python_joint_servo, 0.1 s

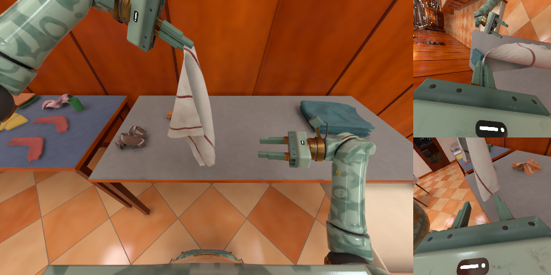R joints 12 16 16 120 122 -114 -8, 420 -186 1028, 31 89 -34, 94 -34 -6, 53. L joints 100 33 -65 78 157 -89 -108, 515 46 1293, -9 -86 -50, 5 50 -87, 2. Torso joints 353. Base. Head 0 48. Camera 139 0 1388, 67 0 -74, 0 -100 0
right.servo_j([0.212, 0.280, 0.274, 2.095, 2.133, -1.991, -0.146])
right.gripper.move(0.053)
left.servo_j([1.750, 0.571, -1.129, 1.367, 2.746, -1.555, -1.891])
left.gripper.move(0.002)
torso.move(0.353)
base.move(0.000, 0.000, 0.000)
head.move(-0.001, 0.835)

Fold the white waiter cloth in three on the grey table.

right.servo_j([0.195, 0.222, 0.290, 2.082, 2.161, -1.995, -0.212])
right.gripper.move(0.051)
left.servo_j([1.717, 0.523, -1.068, 1.306, 2.797, -1.684, -1.893])
left.gripper.move(0.000)
torso.move(0.355)
